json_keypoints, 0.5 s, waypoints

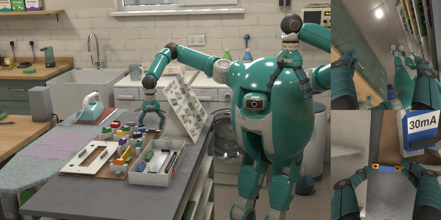R 339 -462 932, 0 1 -100, 68 -73 -1, 68, tips 0 -43 146, 12 41 147, -12 44 147. L 405 305 1251, 0 0 -100, 0 -100 0, 126, tips 0 75 145, 12 -74 147, -12 -74 147. Base. Camera 1705 956 1647, -69 -66 -30, -68 73 -5
{"right": {"points": [338.7, -463.1, 1051.8, 309.2, -429.3, 932.0, 369.3, -494.1, 931.6], "thumb": [0.0, -42.9, 145.7], "index": [11.5, 40.8, 147.1], "middle": [-11.5, 44.2, 147.3]}, "left": {"points": [404.5, 305.6, 1371.0, 405.0, 232.3, 1251.2, 404.8, 378.4, 1250.8], "thumb": [0.0, 75.1, 145.4], "index": [11.5, -74.1, 146.5], "middle": [-11.5, -74.1, 146.5]}, "base": [0.0, 0.0, 0.000]}

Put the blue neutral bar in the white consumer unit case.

{"right": {"points": [340.7, -463.6, 1046.9, 306.3, -423.2, 927.1, 376.3, -501.3, 926.6], "thumb": [0.0, -52.2, 145.6], "index": [11.5, 51.0, 146.9], "middle": [-11.5, 50.5, 146.9]}, "left": {"points": [404.7, 305.3, 1371.3, 404.8, 232.2, 1251.3, 404.7, 378.3, 1251.2]}, "base": [0.7, 0.4, 0.000]}
